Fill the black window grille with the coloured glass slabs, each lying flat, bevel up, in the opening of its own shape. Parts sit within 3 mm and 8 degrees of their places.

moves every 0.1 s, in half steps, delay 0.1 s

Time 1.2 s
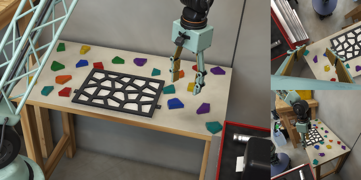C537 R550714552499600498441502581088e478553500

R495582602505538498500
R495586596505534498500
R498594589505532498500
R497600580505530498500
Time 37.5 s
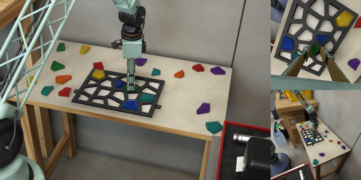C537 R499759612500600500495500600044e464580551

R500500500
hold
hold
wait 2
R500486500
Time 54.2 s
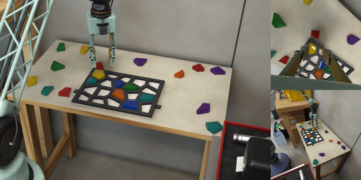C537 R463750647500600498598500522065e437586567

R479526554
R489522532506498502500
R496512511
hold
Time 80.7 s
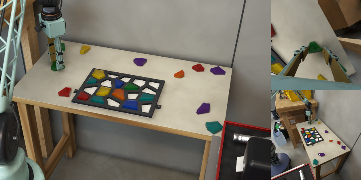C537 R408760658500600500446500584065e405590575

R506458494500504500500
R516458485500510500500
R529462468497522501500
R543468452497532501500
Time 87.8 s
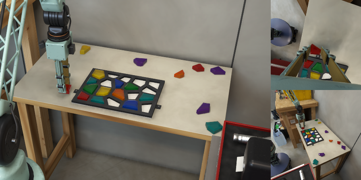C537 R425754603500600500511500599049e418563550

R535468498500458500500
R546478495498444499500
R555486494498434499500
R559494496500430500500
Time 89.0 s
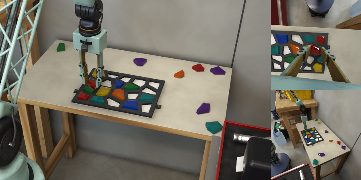C537 R459747600499600500403499523049e440562543

R558502493501428498500
R558500493501428496500
R557498495501430496500
R558498493499430497500
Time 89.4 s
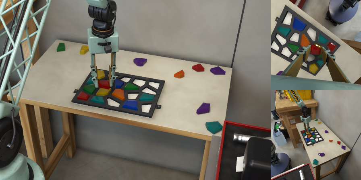C537 R472748599499600500405499468049e448563541

R558500493499430497500
R559500496501428498500
R558500493501428498500
R558502493501430498500
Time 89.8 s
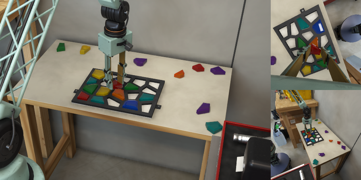C537 R485747598499600500436499423049e455565540

R557508495501430498500
R557516495501432498500
R551522495501440498500
R540526495501452496500
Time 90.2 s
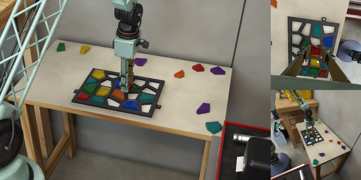C537 R497750597499600500483499401049e463569540

R527524497501468496500
R515518499501480498500
R507510498
R500504500501498498500
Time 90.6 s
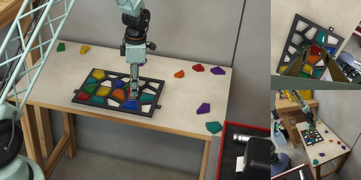C537 R503755596499600500506500400049e467572541

hold
R500498500
hold
R500504500
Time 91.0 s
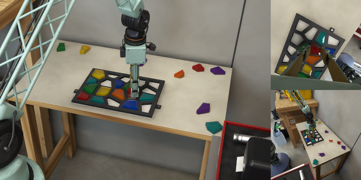C537 R503755596500600500506500400049e466572541

R500508500
R500510500
R500508500
R500510500
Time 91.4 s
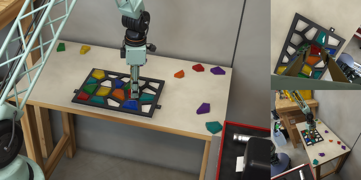C537 R503757596500600500506500400049e467573542

R500510500
R500508500
R500504500500502500510
R500502500500502500506
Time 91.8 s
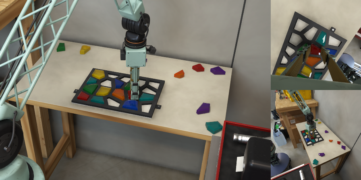C537 R503759596500600500505500400049e468575543

hold
R500500500
hold
hold
R500486500
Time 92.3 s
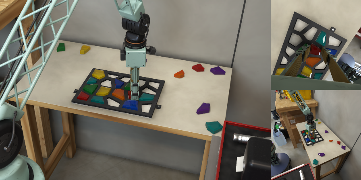C537 R503759596500600500505500400055e468575543

R502470501
R507460505501498498500
R518460515499498496503
R535470527498498493500
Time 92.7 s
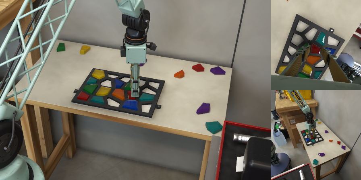C537 R504752597501600501506500400055e465571540

R553482540500498494506
R573494556500498494500
R589498566501498492503
R595502572501496490500
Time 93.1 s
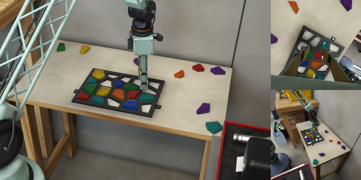C537 R517749607505600500507499400064e470576544

R595502572503496491500
R595502572503496492500
R598502571
R600502572504496495500
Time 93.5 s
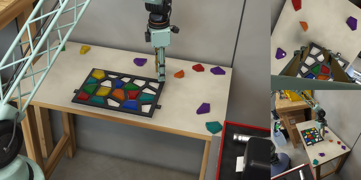C537 R538748623509600499510498400065e479590551

R597502573
R597502573504496495500
R598504571504496495500
R593506567506496496500
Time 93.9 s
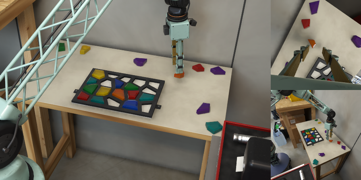C537 R559748638509600499512498401065e490610558

R585508565506496496500
R575514559
R568524552504498495500
R554530539
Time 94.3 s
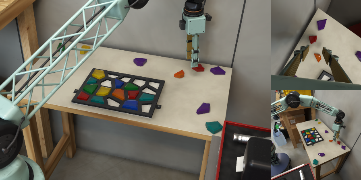C537 R576750652508600500514499401065e499636564

R535530525504498495500
R518518515
hold
hold
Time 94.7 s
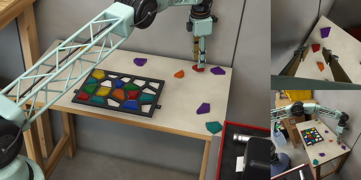C537 R583755656510600501515499401065e501646566

hold
R499510502500500500493
R500520500
R500526500
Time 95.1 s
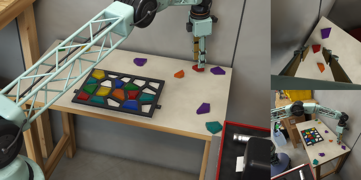C537 R582756656510599501515500401065e501647566

R500520500
R501514503
R502512501
hold
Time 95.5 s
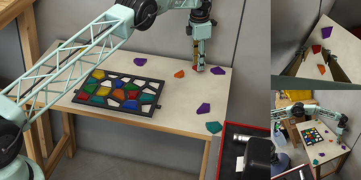C537 R583760657510599501515500401058e502649566

R500500500
hold
R500500500500500500473
hold
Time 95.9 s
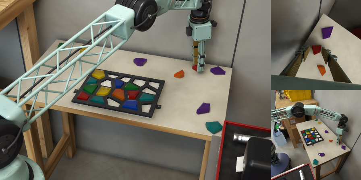C537 R583760656510599501515500401058e502649566

hold
hold
hold
hold
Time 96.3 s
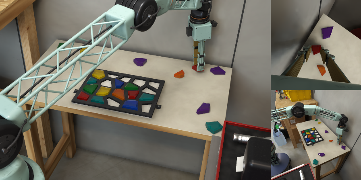C537 R583760656510599501515500401044e502649566

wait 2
R500484500
R498470499
R491458497500506500500
R480460495500514500500
R464460489500528500500
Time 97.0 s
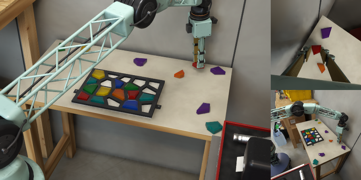C537 R581754656510599501512500401044e500641565

R447466483500544500500
R431478479497556501500
R417486477497564503500
R413492475497570503500
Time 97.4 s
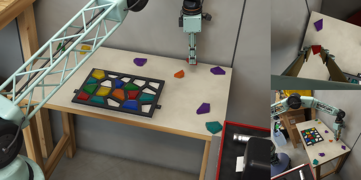C537 R569748652511599499477501403044e491623564

R413494475497572503500
R413498475497570503500
R411500475497572503500
R410498472499572504500
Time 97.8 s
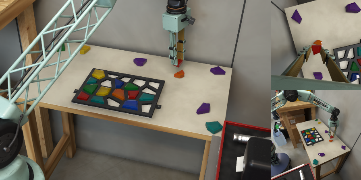C537 R550747647509599494429502429044e482610564

R411500475499572504500
R410500472498574506500
R408500473498576506500
R408498473499578504500
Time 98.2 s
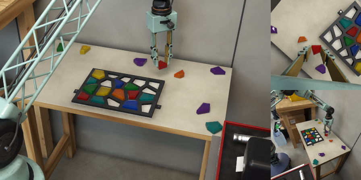C537 R530748640504599491402502478044e473600562

R406498471499578504500
R406504471498576506500
R406512471498576506500
R416520474498572506500
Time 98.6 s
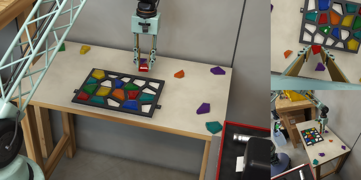C537 R510748634498600491407501536044e465590559

R427524478499560504500
R446524485499544504500
R465522490499528504500
R483518494499516504500
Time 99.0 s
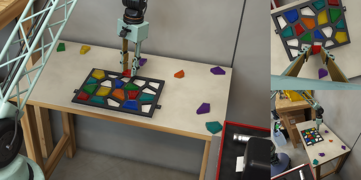C537 R495753629494600493429501570044e461588559

hold
hold
hold
hold
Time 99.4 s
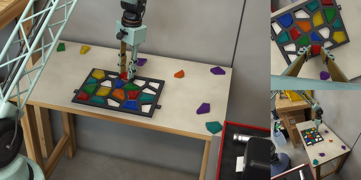C537 R494755629492599493432500574044e462588560

R500502500
R498506499
R498508499
R500510500
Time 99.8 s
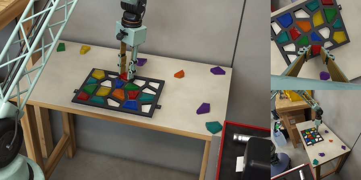C537 R494756628492599493432500574044e462589560

R500510500
R500510500
R500508500
R500506500
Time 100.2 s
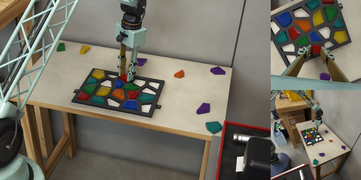C537 R494758628492599493432500574044e462590561

R500504500500500500510
R500502500500500500506
hold
hold
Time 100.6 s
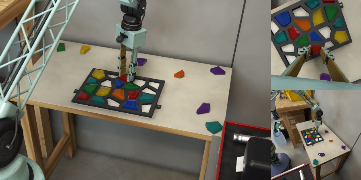C537 R494759628492599493432500574044e462591561

hold
hold
hold
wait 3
R500486500
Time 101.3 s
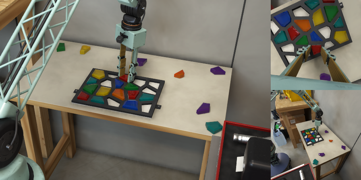C537 R494759628492599493432500574050e462591561

R501470503501500498500
R504458508503498497500
R507460517503496497508
R514472537504492495500
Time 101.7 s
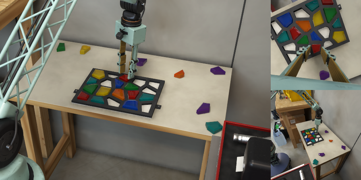C537 R494752630494600494432500573050e460586558

R521484559504486495517
R530492577504480495500
R537500592506478496509
R540506597508476494500
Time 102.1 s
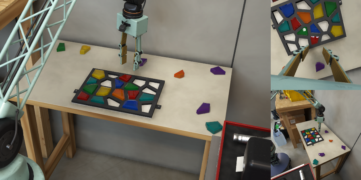C537 R499748643497600496423500564071e461594564

R540512597508476494500
R536520583506480496500
R529528568505484498500
R520528545505490498500
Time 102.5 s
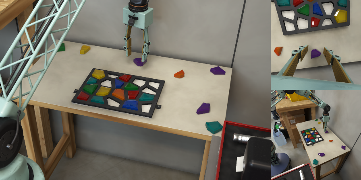C537 R507751663499600498414501551076e464610573

R511522527505494498500
R504512512
hold
hold
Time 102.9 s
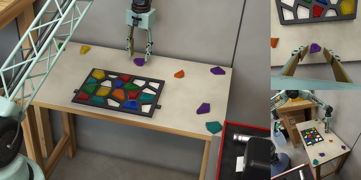C537 R509755668500600499412500547076e465614575

hold
R502510501500500500493
R502518501
R500524500
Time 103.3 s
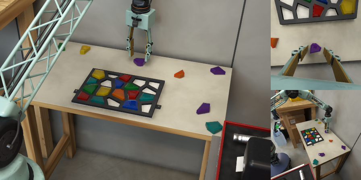C537 R509756668500600499412500547072e465615576

R500520500
R500514500
R500508500
R500502500
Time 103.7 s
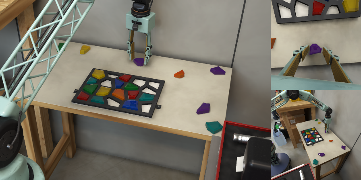C537 R509760668500600499412500547069e465617576

hold
R500500500502498501473
hold
R500500500500500500500
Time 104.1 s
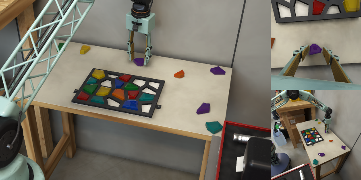C537 R509760668500600500411500546064e465616576

hold
hold
hold
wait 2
R500486500
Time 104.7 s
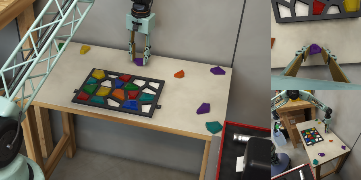C537 R509760668500600500412500547056e465616576

R499472497
R494458492500506500500
R485458482500516500500
R470462466498530499500
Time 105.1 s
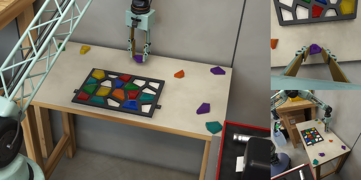C537 R508753666500600501414500552056e464609573

R457466448498544499500
R440476430497558501500
R427482414497570503500
R424490411497576503500
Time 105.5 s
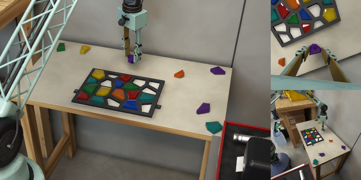C537 R496748651501600502444499583056e456591565

R426496410497574503500
R427508412494574504500
R427516414494572504500
R435522426495564502500
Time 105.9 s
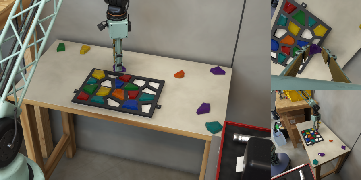C537 R480749632501600502498498600056e448578557

R446524436497554503500
R463524455496538505500
R478522473497522503500
R490514488495510502500
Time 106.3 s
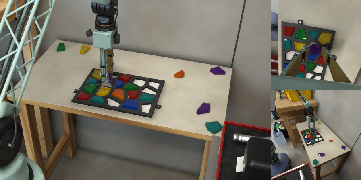C537 R471754621500600501528499596056e445575555

hold
hold
hold
hold
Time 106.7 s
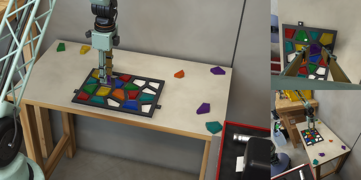C537 R470755621500600499529501596056e445576556

R500504500
R500506500
R502510501
R500510500
R500510500
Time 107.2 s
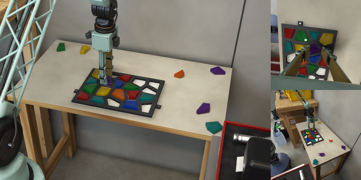C537 R471757621500600499529501596056e446577557

R500508500503500499500
R500508500
R500506500500500500510
R500502500500500500506
